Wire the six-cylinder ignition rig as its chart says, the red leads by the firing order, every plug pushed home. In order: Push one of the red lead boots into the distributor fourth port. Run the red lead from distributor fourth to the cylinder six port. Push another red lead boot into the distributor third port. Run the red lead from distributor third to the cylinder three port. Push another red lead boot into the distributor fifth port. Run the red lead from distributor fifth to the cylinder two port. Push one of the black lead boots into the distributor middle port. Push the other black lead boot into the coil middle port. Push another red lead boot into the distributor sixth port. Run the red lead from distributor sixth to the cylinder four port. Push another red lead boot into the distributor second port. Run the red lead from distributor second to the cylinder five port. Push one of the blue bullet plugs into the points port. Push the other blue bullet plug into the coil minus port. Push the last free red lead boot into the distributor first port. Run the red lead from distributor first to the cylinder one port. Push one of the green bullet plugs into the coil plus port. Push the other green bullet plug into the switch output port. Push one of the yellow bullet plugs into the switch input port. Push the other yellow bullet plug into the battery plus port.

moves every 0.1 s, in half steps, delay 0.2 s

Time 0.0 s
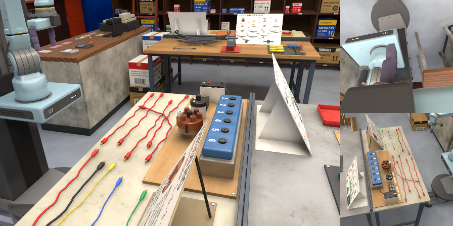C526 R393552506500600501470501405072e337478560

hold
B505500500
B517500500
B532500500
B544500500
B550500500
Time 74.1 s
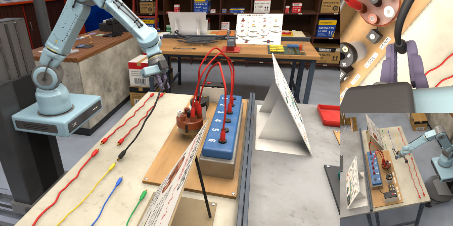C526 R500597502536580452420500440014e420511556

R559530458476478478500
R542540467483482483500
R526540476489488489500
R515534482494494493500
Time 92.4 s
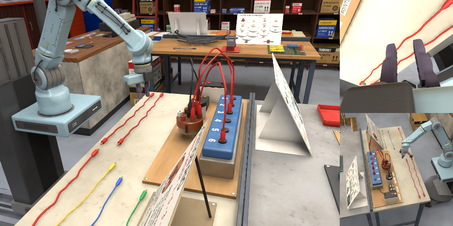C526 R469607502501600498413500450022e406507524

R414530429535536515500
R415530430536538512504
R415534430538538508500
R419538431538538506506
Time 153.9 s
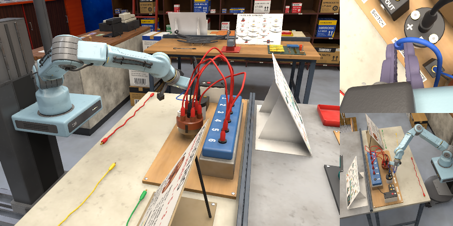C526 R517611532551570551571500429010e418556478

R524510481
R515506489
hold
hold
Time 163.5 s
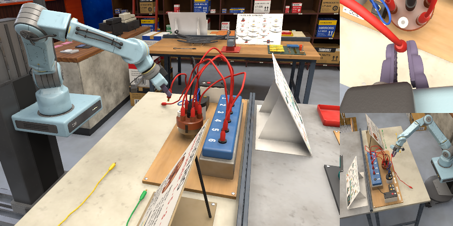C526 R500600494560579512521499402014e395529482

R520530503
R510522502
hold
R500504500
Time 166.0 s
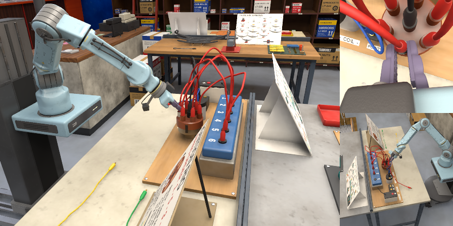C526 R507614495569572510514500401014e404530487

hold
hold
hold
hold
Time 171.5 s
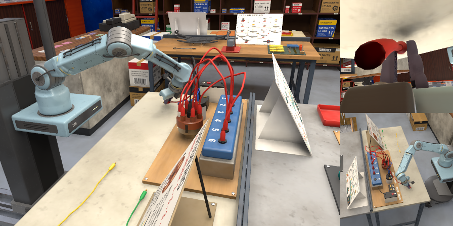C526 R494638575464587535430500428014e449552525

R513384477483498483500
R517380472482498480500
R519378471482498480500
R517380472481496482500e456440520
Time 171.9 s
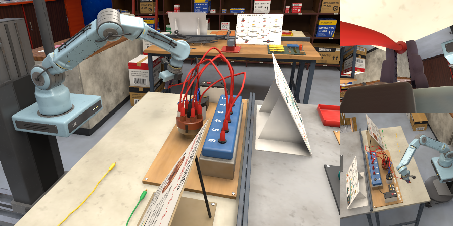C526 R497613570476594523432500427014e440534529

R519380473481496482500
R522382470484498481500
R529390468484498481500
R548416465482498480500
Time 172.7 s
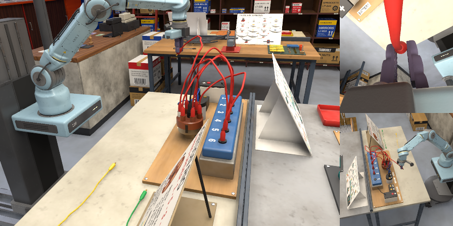C526 R516572555504600496435500424014e434524540

R586500453486498482500
R576506456486498482500
R567522459484498481500
R562538461482498478500
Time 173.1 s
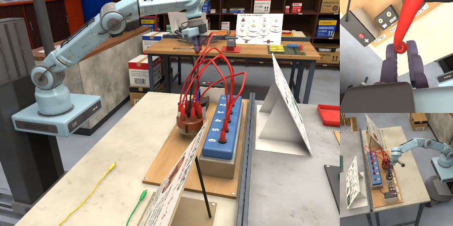C526 R535572544517597485436500423014e446538545

R562552466482496478500
R565564469482496478500
R563570470482498478500e518540487
R556568472484498479500
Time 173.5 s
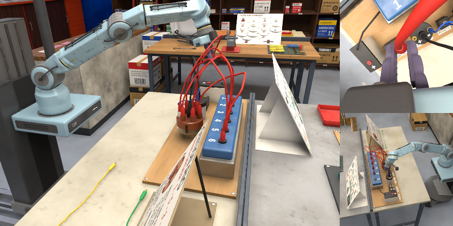C526 R548582537532591474437500422014e450546545

R553570473484496479500
R548568475484496479500
R543570476486498480500
R536564479489498485500
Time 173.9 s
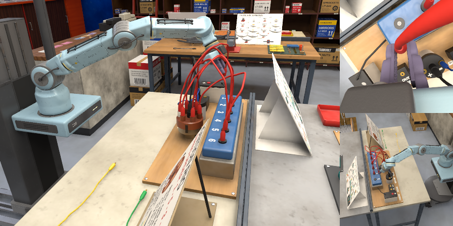C526 R559596531546581464439500421014e454554543

R527558485493498491500
R517544489496500494500
R509528493
R503516497
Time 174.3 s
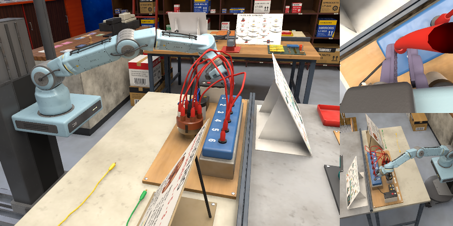C526 R565607527553575459439500421014e457561542

hold
hold
hold
R501506498
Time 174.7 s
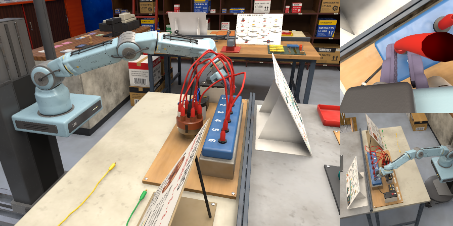C526 R566609526553574459439500421014e457562542

R501510496
R501512498
R500510500
R500516500
R500522500
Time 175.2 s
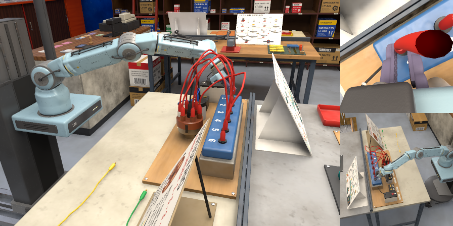C526 R566611526553574459439500421014e458564542

R500526500
R500530500
R500532500
R503538499
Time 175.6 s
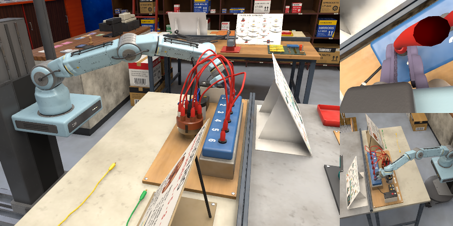C526 R566614526554574459439500421014e458564542

R500528500
R500522500
R500508500
R500498500
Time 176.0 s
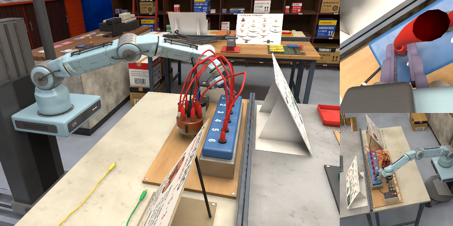C526 R566615526554573458439500421014e458564542

R500494500
hold
hold
R500494500500500500510
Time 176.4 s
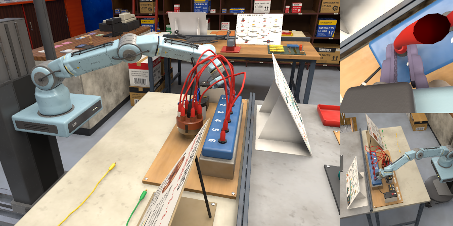C526 R566615526553574459439500421014e458565542

R500494500500500500508
hold
hold
hold
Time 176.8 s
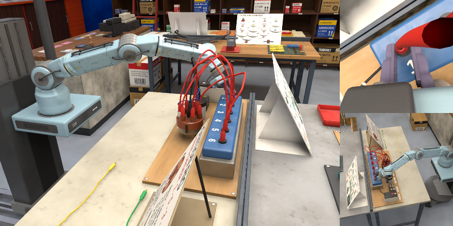C526 R566614526553574459439500421022e458565542

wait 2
R499498502
R497494507
R490482515
R479466522e481452493
R463448529
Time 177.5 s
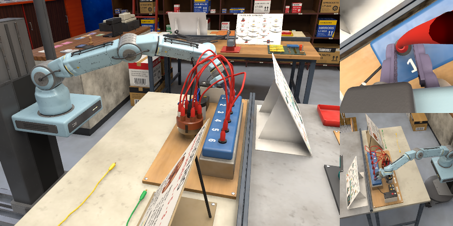C526 R565614527553575459439500421022e457562543

R452434537
R443420545502504501500
R436416544503510503500
R429422535503516503500
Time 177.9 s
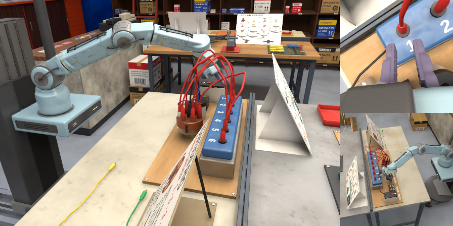C526 R557601534553574459439500421022e449544543

R424436520504518506500
R414460491506520507500
R407484463506520507500
R400500441506520507500
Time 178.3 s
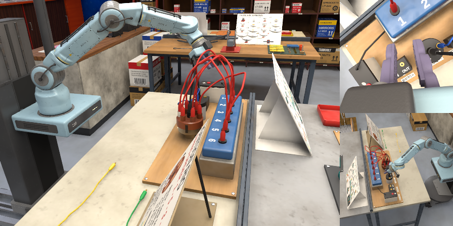C526 R541585540546577455430500428022e437527545

R399510432506520507500e438448461
R398514430507520505500e437454463
R396512429507520505500e435456469
R398512431507520505500
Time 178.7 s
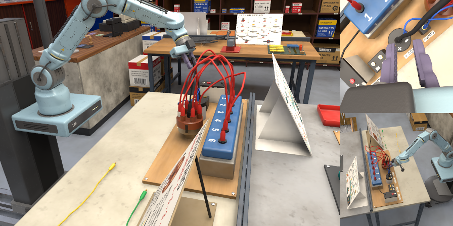C526 R522585530537580453421500438022e427517540

R401512428507520505500
R412516422507520505500
R425520414507522505500
R449526404507522505500
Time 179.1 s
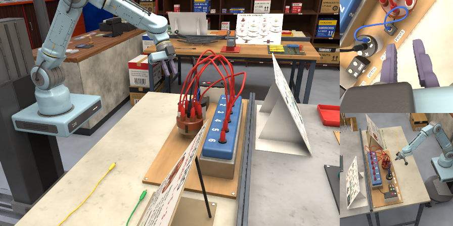C526 R497588512527583452412501452022e410506533

R467530394507520505500
R480534388507518505500e510524440
R485534386507518503500e514532435
R486536384506520502500e515536437
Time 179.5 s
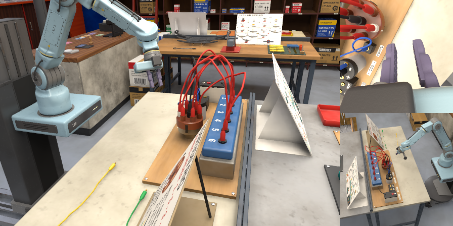C526 R487593493518586452406500465022e408507527

R485536387506520502500
R485534387506520500500
R484534383506520500500
R485536386506520500500
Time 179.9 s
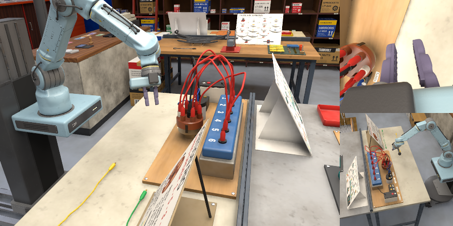C526 R484601468509589455402500479022e411515513

R485540387506520500505
R485548392506520500500e512570428
R486554396506520500507
R489564400507520498500
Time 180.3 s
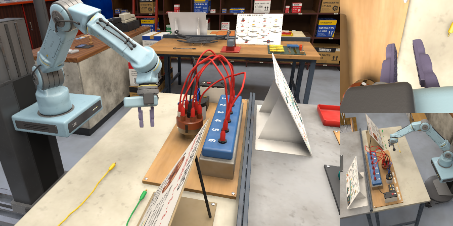C526 R480610440501591459400500496026e415531495

R490570407507518498500
R493572423506518500500
R499570440504518500500
R506564462503514499500
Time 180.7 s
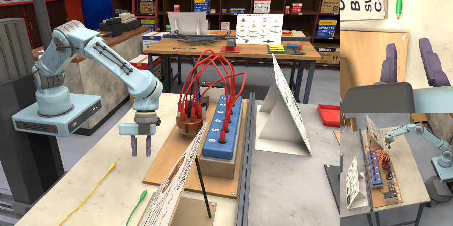C526 R478625419496594465401500511029e420551482

R508556479503510499500
R508540490
R507524494
hold
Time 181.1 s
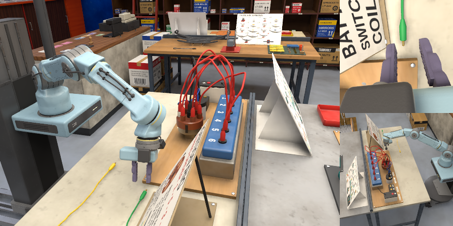C526 R479638412493595469402500521029e424565479

R500502500
hold
hold
R496510500503500499493
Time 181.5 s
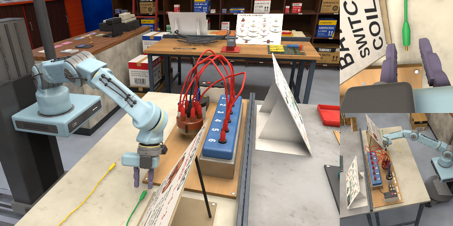C526 R479640411493595468402500521029e424567479

R491520501
R491526501
R496524500
R498518499
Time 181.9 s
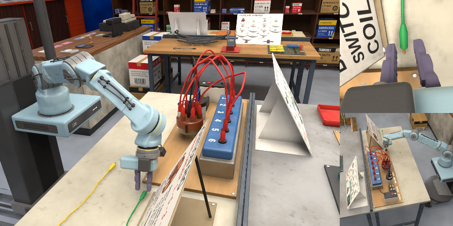C526 R478644411494595469402500521022e423567478

R498510499
hold
hold
R500500500500500500477
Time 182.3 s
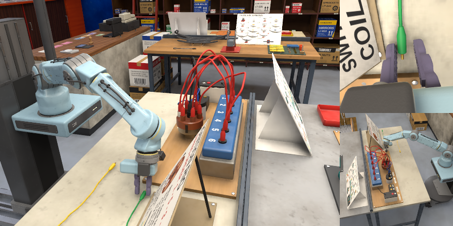C526 R477646411493595469402500521022e423568477

hold
hold
hold
hold
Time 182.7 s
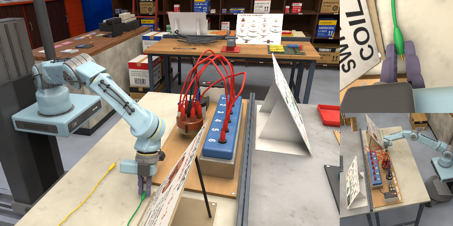C526 R477646411493595469402500521010e423568477

hold
R499492502500498500500
R497482507
R489470524498494499500
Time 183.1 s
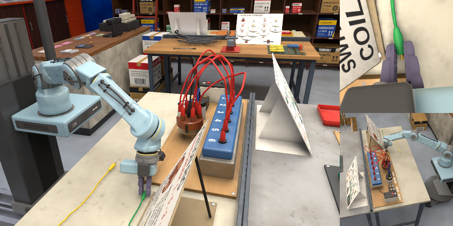C526 R477646411494595469402500520010e423568477

R480468542496490500500e472420511
R473472560495486502500
R468484573495484502500
R464492585494482500500
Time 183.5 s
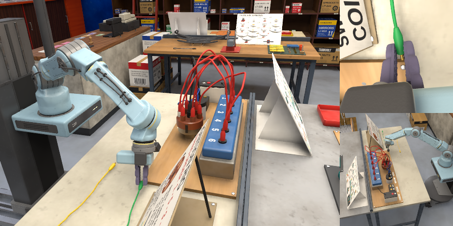C526 R474640418495594466401500515010e420557479

R459496591494482500500
R457500591495482502500
R461504586495482502500
R469510570496486500500e503462542
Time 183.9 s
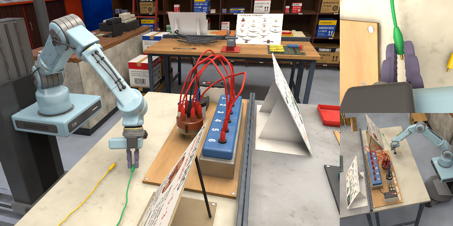C526 R465638439501592461400500499010e415534491

R482518542497492501500
R490524520
R497528507
R500524500
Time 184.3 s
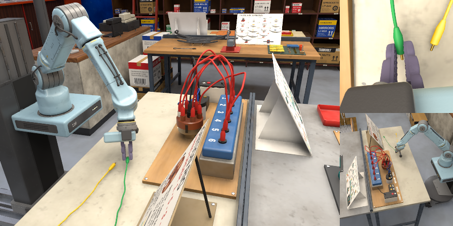C526 R460642449503591459400500492010e417530498

R501516498
R500508500
hold
hold
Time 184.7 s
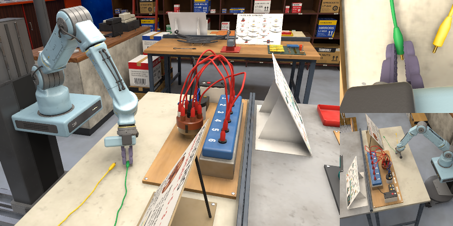C526 R460645450503591459400500492010e419532497

R500500500500498500513
hold
hold
hold
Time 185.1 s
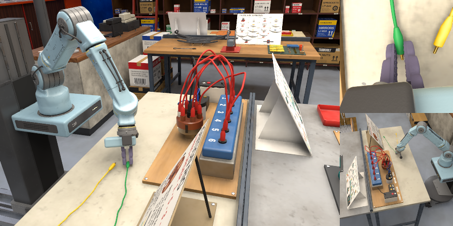C526 R460646450503591459400500491018e419532497

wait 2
R504496500
R508490501
R506474500
R503460499
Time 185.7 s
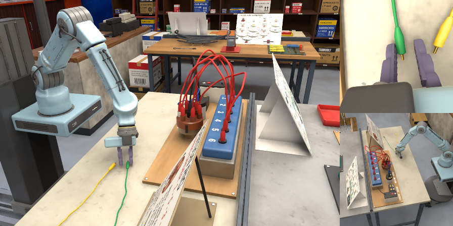C526 R461645450503591459400499491023e419532497

R500458500
R502466501
R502480501
hold
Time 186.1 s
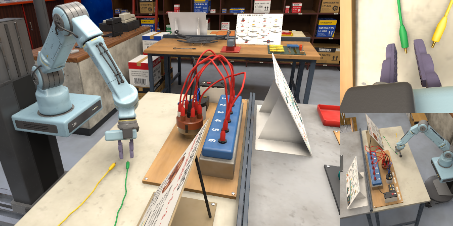C526 R461638450503591459400500491023e416528498

hold
hold
R499496502508502501500
R499490502519502501500
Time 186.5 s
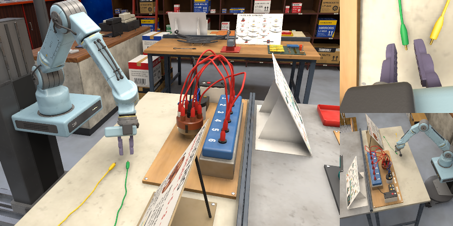C526 R462635450503591459400500491023e414527499

R497482503532500501500
R497476507544500504500
R499472508552500505500
R499474508556500504503e454544434
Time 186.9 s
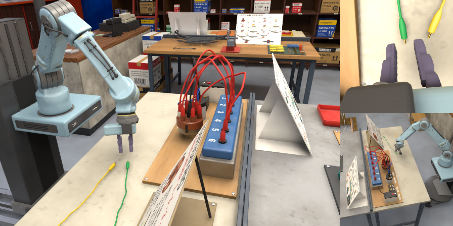C526 R461632451501598480400500492023e405528489

R497484503558500505500
R495496496558500505500
R498510493559500503500
R497520490559500503500
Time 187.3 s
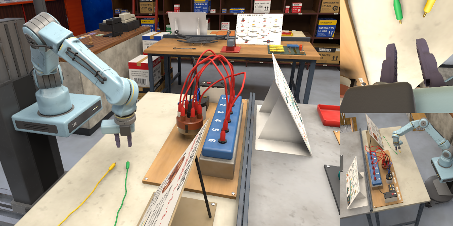C526 R461628452498598522400499492026e399540476

R501528496556500504500
R506532500552500505500
R506536500541500505500
R505536498529500502500
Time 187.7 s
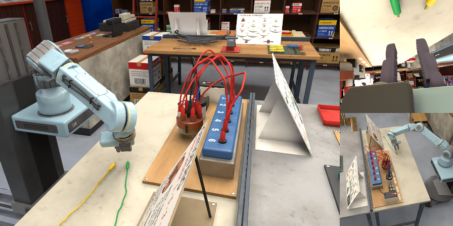C526 R461632450496580560400500492026e404562467

R505530498516500502500
R506522496
R503510499
hold
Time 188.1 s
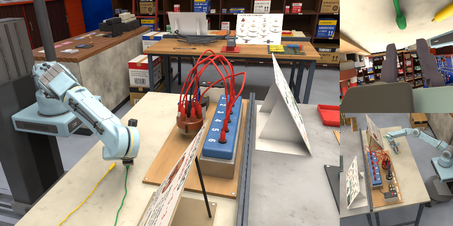C526 R462638450495571570400500492026e408575466

R500502500
hold
R500502500502500501493
R496510499504500500500
R493520497504502500500
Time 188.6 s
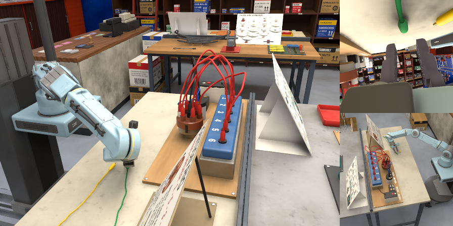C526 R462639450495571570400500492026e409575466

R493522495
R494522498502502501500
R498518499
R498510499
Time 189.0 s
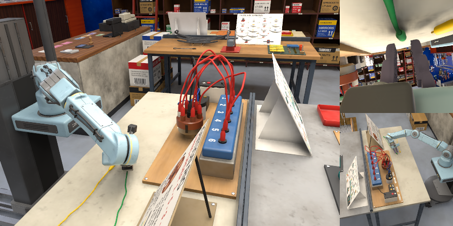C526 R461643449495569572400500493019e408579465

R500504500
hold
R500500500500500500481
hold
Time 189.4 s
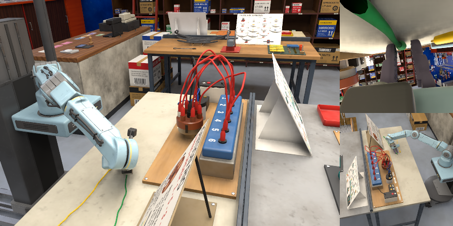C526 R461645449496569573400500494019e408580465

hold
hold
hold
hold
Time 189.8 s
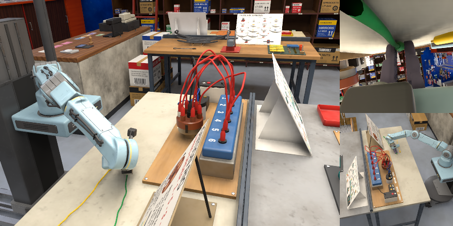C526 R461645449496569573400500494010e408580465

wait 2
R499490502498500499500
R496478505496500500500
R488458519489498500500e468432499
R485448535482496497500
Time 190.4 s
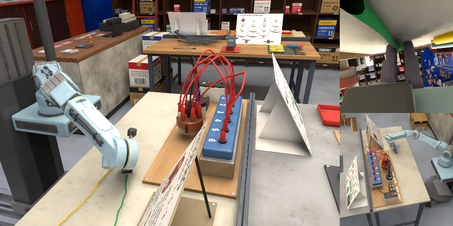C526 R461644449496569572400500494010e407577465

R485450552475496497500
R488460566475496499500
R491466576475496499500
R495468588471496498500
